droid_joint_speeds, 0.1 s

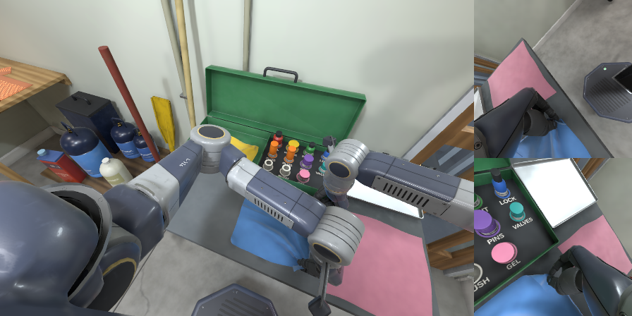R joints 27 86 -103 94 79 -84 139, 448 -85 34, -16 44 -88, 30 -83 -47, 0, tips 15 45 123, 16 60 124, 6 44 65, -10 42 58, -22 41 53. L joints -5 71 -92 102 64 -83 14, 265 -87 34, 9 44 -89, 1 90 45, 0, tips 8 -41 124, 17 -50 125, 7 -44 64, -10 -43 57, -22 -42 52. Torso joints 610. Base. Head 22 50. Camera 105 28 587, 59 24 -77, 38 -93 0

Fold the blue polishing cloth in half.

[0.08, -0.04, 0.01, -0.01, 0.02, 0.05, -0.09, 1.00, 0.000, 0.000, 0.000, 0.000, 0.000, 0.000, 0.000, 0.000, 0.000, 0.000, 0.000, 0.000, 0.000, 0.000, 0.000, -0.16, 0.02, 0.02, -0.16, 0.07, -0.09, 0.01, 1.00, 0.000, 0.000, 0.000, 0.000, 0.000, 0.000, 0.000, 0.000, 0.000, 0.000, 0.000, 0.000, 0.000, 0.000, 0.000, 0.000, 0.000, 0.000, 0.00, 0.00, 0.00]
